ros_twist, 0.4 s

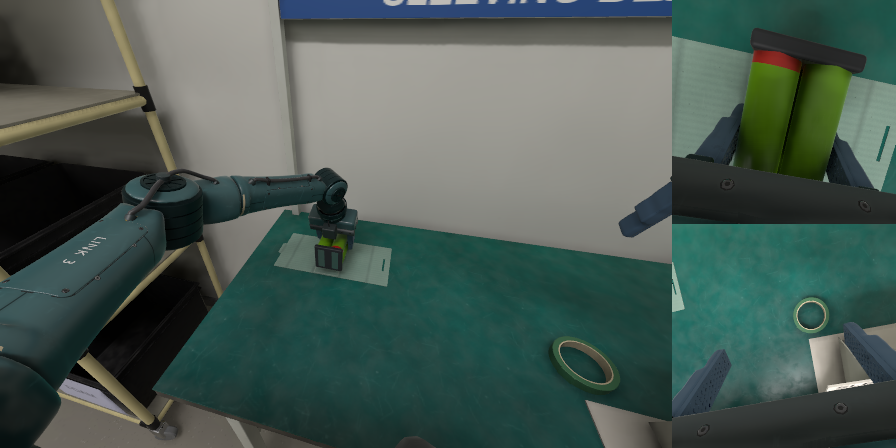R 435 -300 1097, 38 0 -92, 0 -100 0, 110. L 658 161 808, 29 -1 -96, -1 -100 0, 67. Base. Head 15 36. Camera 115 22 1275, 78 20 -59, 25 -97 0

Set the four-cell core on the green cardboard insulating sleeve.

right_twist: {linear: {x: 0.000, y: 0.000, z: 0.000}, angular: {x: 0.00, y: 0.00, z: 0.00}}
right_gripper: {position: 0.110}
left_twist: {linear: {x: -0.001, y: 0.010, z: -0.007}, angular: {x: 0.00, y: 0.00, z: 0.02}}
left_gripper: {position: 0.057}
cmd_vel: {linear: {x: 0.000, y: 0.000}, angular: {z: 0.000}}
head: {pan: 0.00, tilt: 0.00}
